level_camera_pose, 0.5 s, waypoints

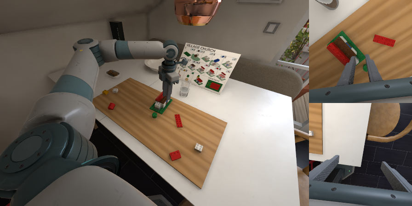R 470 243 11, 0 100 0, 78 0 -62, 128. L 70 441 526, 1 100 -1, 44 -1 -90, 30. Base. Head 38 43. Camera 574, 0 69 73, 100 0 0
R618561253500600500578500438128 L518610382501600499544499410030 B500500500 E500500

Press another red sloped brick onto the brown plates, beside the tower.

L520612352500600499478499402052
